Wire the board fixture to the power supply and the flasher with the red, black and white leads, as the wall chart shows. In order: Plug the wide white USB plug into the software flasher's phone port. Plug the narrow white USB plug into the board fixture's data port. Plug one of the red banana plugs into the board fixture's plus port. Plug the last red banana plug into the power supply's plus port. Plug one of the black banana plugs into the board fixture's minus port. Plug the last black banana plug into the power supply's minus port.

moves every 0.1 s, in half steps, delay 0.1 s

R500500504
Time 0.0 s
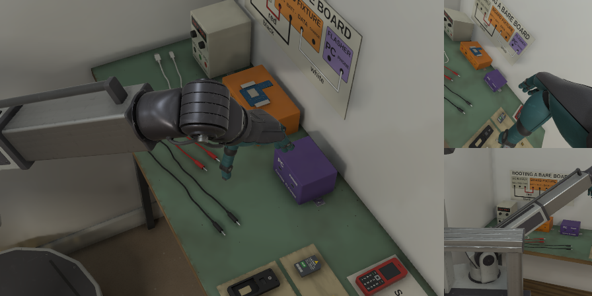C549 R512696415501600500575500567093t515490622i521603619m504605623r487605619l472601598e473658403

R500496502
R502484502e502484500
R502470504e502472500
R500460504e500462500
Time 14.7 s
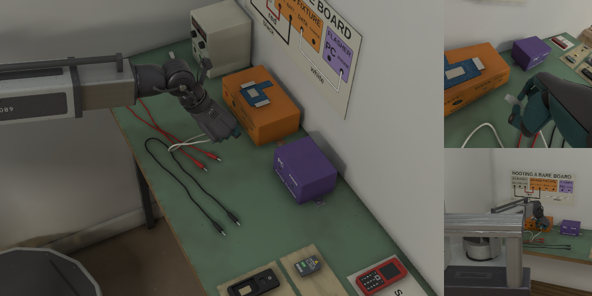C549 R501771498501592540578524443000t518534605i519559604m507533571r492529564l483531557e451717487

R553506410502524504500
R556506412500526504500t499504496i500496498m500500499
R558508413502526504500t499505496i501495498
R558510413502526502500i501495497
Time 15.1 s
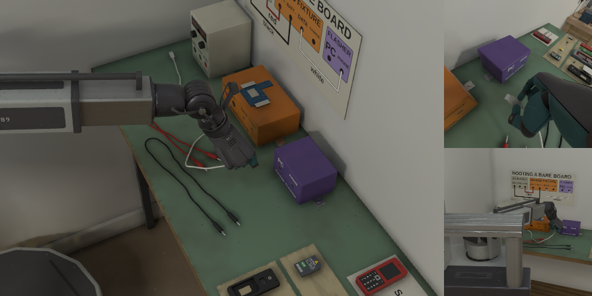C549 R512773478505591542565529430000t518535605i519559604m507533570r492529564l483531557e462717473

R562516415502528502500
R562520423502528502500i501494497
R552520446502524502500
R538518471502518502500
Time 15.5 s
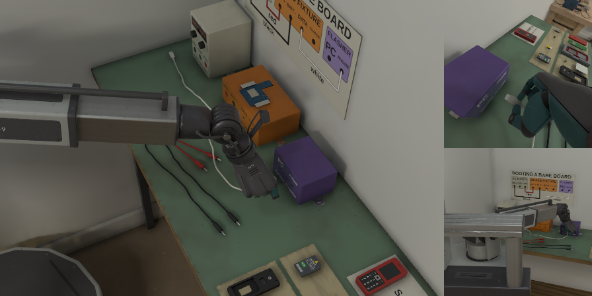C549 R526776460512589543549532419000t518535605i519560604m507533570r492529564l483531557e476720460

R523514488500512500500t500504497i501495498
R514510499500508500500t499502498i500497499m500500501r500500499l501500501
R508508503t499501498i500498499m500500503r500500501l501500503
Rm500500504r500500502l501500504
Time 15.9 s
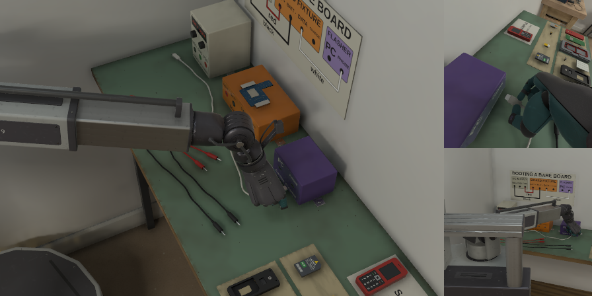C549 R531779457515589543542534416000t518534605i519560604m507533571r492529565l483531557e483723458

R502502502m500500504l501500504
Rm500500503r500500501l501500503
hold
hold
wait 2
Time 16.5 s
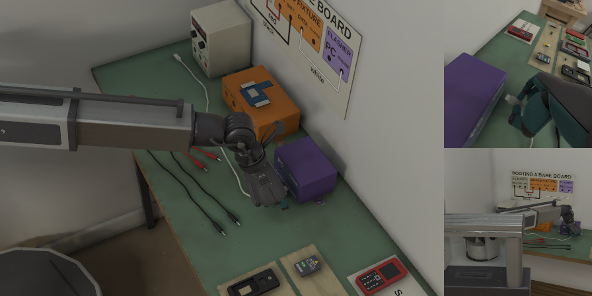C549 R531779457515589543542533415000t518534604i519560604m507533575r492529568l483530560e483723458

R500500504
hold
Rm500501501r499500500l500501502
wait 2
R506500504
R512502505
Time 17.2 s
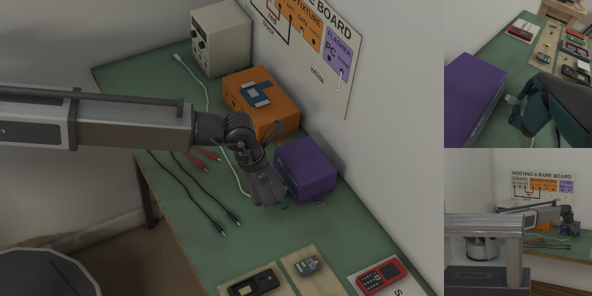C549 R531780457515589543542533415000t518534604i519560604m507533576r492529569l482531561e483723458

R515502507
R513500507
R510498505
R508500503
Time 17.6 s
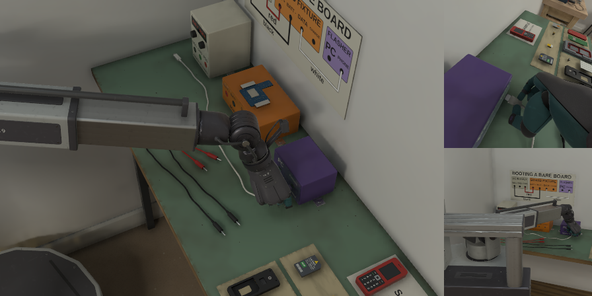C549 R533780458515589543542533415000t518534604i519560604m507533576r491529569l482531561e486723459

R506500504500498500500
R506500504500496500500
Rl501500501
Rt501502498i501497499m500500499r500500498l501500500
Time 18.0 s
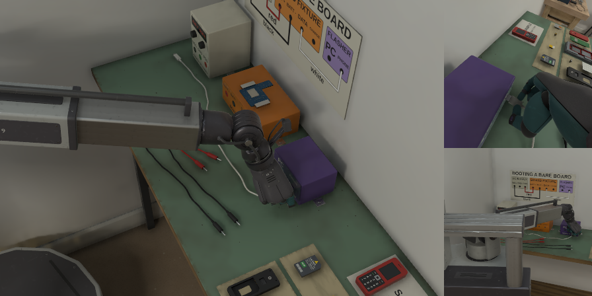C549 R535780459514589543543534416000t517534604i519560604m507533576r491529569l482531561e487723459

Rt501503497i501496498m500499498r500500497l501500499
Rt501504497i501495498m500499496r500500496l501500498
Rt501506496i501493496m500499497
Rt502514491i503486491m500500499l501500500
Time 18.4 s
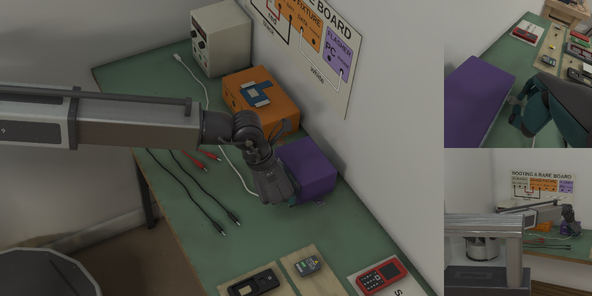C549 R535780459515589543543534416000t518535604i519560604m507533574r492529568l483531560e487723459

Rt503521485i505480485r500500498
Rm500500499r500500497l501500500
Rt503524483i505479484m500500498l501500499
R504498502500498500500r500500497
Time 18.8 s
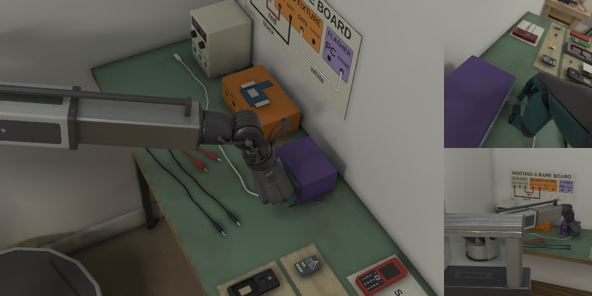C549 R535780459515589543543534416000t518534605i519559603m507533573r492529566l483531559e487723459

R508498503500496500500t503524481m500500498
R510498503500496500500
R510498505
R511498507500498500500
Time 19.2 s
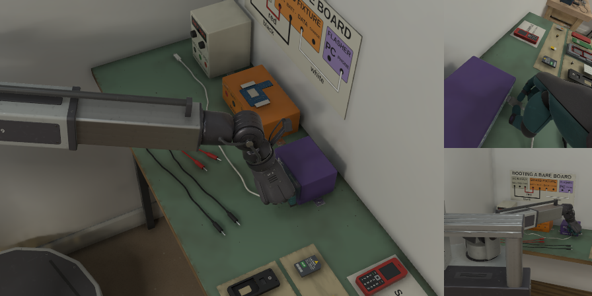C549 R535779458514589544545534417000t517534606i519557603m507532570r492529565l483531557e488723458

R513498509t504525479i504481486
R513500511
R513502511
hold
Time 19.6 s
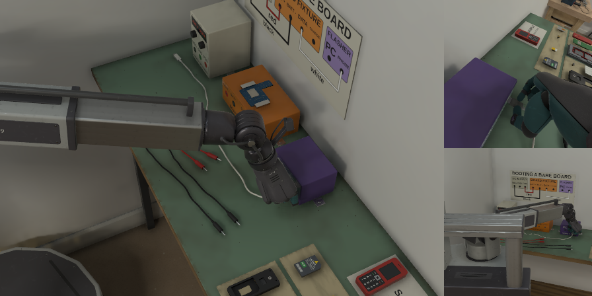C549 R536779459513589544545534418000t515535607i520557603m507532570r492529565l483531557e489723458

hold
Rt507525477i504482487
hold
hold
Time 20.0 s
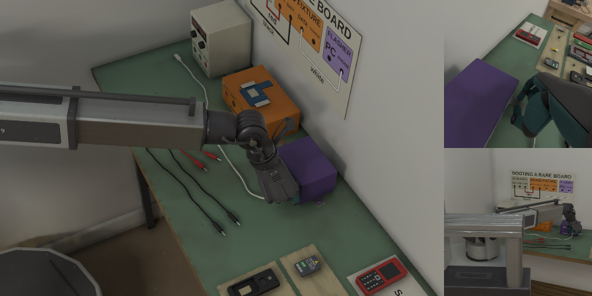C549 R537779459513589544546534418000t515535607i519557603m507532570r492529565l483531557e490723459

hold
R500502504t505519486i503488493l501500500
R496502502t501505497i500497498r500500499l501500500
Rt500499500i500501500r500500501l500500501
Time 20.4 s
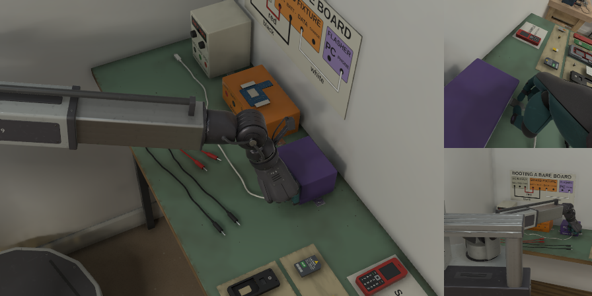C549 R537779459513589544546534418000t515535607i519557603m507532570r492529565l483531557e489723459

R498502502496500500500r500500501l500500501
R496504502488504495500t499498500r499500500
R494506502479508488500i500502501r500500499
R494510502473508486500t499495501i499504501
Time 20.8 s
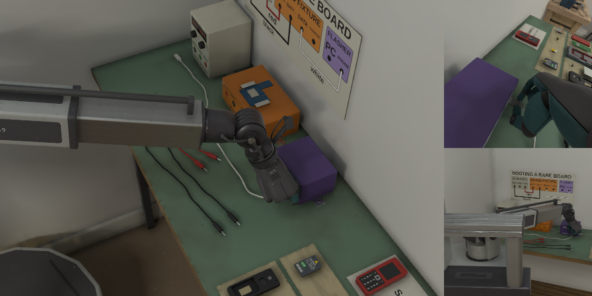C549 R536779459515590540545530416000t516534607i519558603m507532570r492529565l483531558e488723461

R496512504473506486500t500493499i499509502m500501507r500500503l500500502
R498508502483504491500t501490499i498512502m500502507l500501509
Rt502495497i499509502m500501507r499502509l500500506
Rt502499498i499503501m499503509l500500507
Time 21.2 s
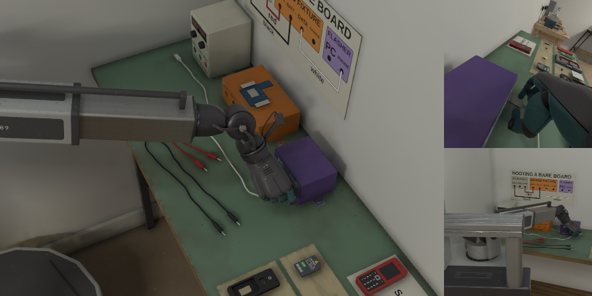C549 R536781459525594523543511410011t516525606i518569605m507534576r492529569l482531562e483728469

Rt501502498i500499500m499502508r499502506l500500505
Rt501503499m499502508r499501505l500502506
Rt500505500i500496500
Ri500495500
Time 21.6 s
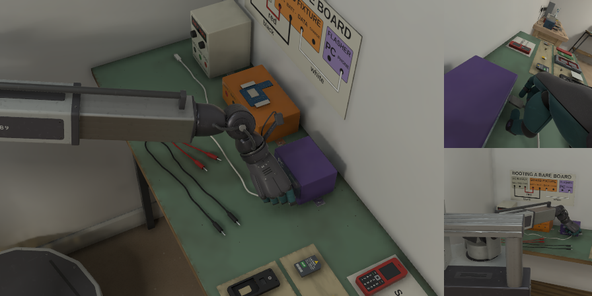C549 R536781459525594523543511410011t517526604i517569605m506536585r491531577l482531569e483728469

Rt500503500
Rt500502500i501495499
Rt500502500i501495499
Rt500502500i501495499
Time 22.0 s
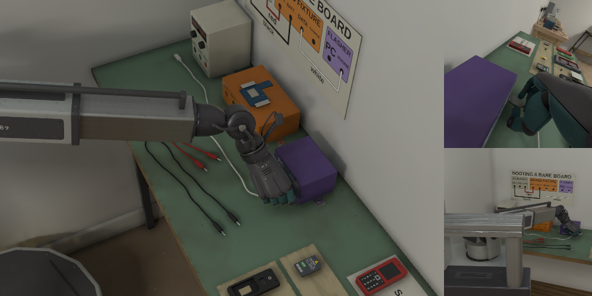C549 R536781459525594523543511410005t517530604i518565605m506536586r491531579l482532570e483728469

Rt500503500i500495499
Rt500501500i500498500
Rt501507496i501492495m500500498r501499497l501500499
Rt502516491i503485489m500498496r501499496l501499496
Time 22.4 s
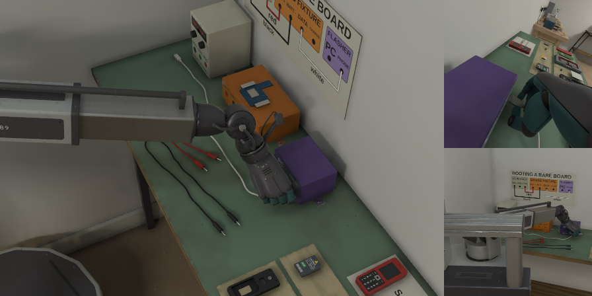C549 R536781459525594523543511410000t517532604i519560604m506536586r491531578l482532570e483728469

Rt503522486i505480484m500498496
Rm500498496r500499496l501499496
Rt503522486i504479484m501498496r500499496l501500496
Ri505480485m501499496r500499496
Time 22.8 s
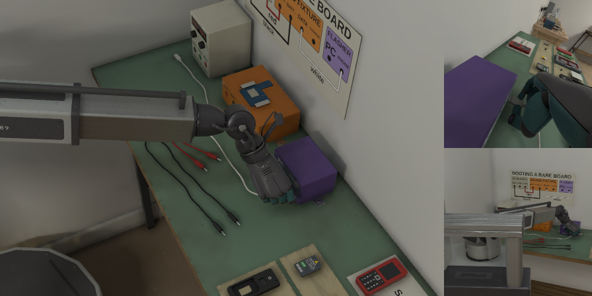C549 R536781459525594523543511410000t518534604i519559603m506533581r492530573l483531564e483728469

R504500504m500499496r500499496l501500496
R506500506t503522485m500499496r500499496l501500496
R506498506i505479484m500499496r500499496
R509500507m500499496r500499496l500500497
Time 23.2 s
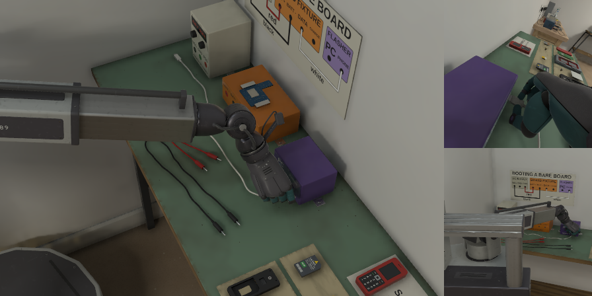C549 R536781459525594523543511410000t517535604i519559604m507532576r492529569l484531560e484728469

R511500507m500499496r500499496l500500497
R513500509
R513500509m500500497r500500497
R513500509
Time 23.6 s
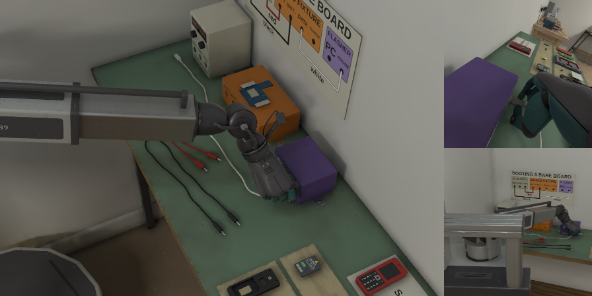C549 R537780459525594523543511410000t515535604i519559604m507531572r492528565l483531557e485728469

R513502509
Rm500501498r500501498
hold
hold
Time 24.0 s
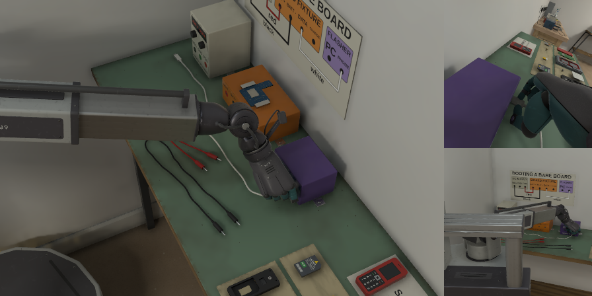C549 R537780459525594523543511410000t515535604i519559604m507532570r492528564l483531556e485728469

R500502504
R494500500
R494500500
hold
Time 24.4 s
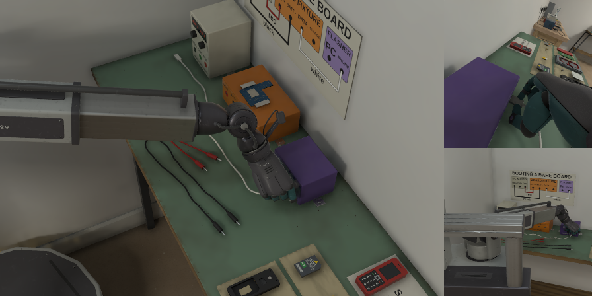C549 R537780459525594523543511410000t518535604i519559604m507532569r492529564l483531556e484727469

hold
Rt501512493i502488493
R500500502t499500500i500501500r500499500
Rt500499500r499500500
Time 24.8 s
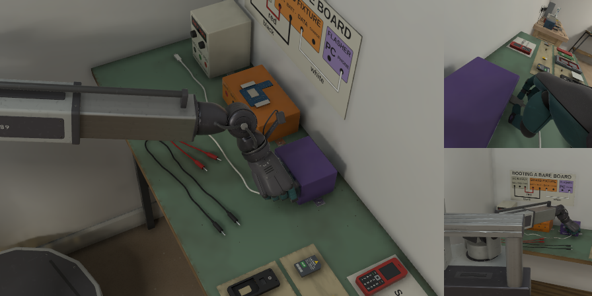C549 R537780459525594523543511410000t518535605i522560605m507532569r492529564l483531556e484727469

R500500502r500500499
R496494498t500499499i499499499r500501500
R490484495t500498500i500500499
R479472488t499495499i499504500m500500501l500500501
